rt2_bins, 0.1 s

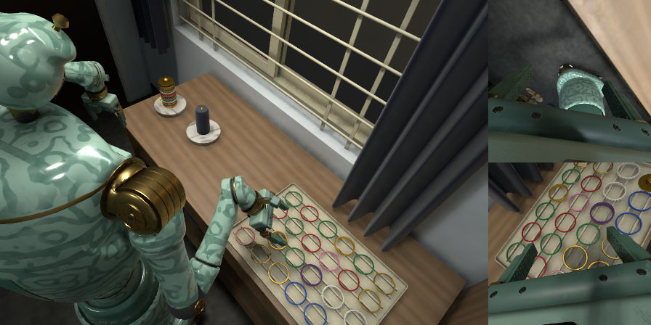R 320 -465 152, 21 -70 -68, -96 -29 0, 110. L 423 279 165, 1 0 -100, 17 -98 0, 110. Base. Camera -132 -501 980, 58 23 -78, 42 -90 5

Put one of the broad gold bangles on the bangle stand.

0 129 128 122 128 128 128 60 128 128 128 128 128 128 0 128 128 128
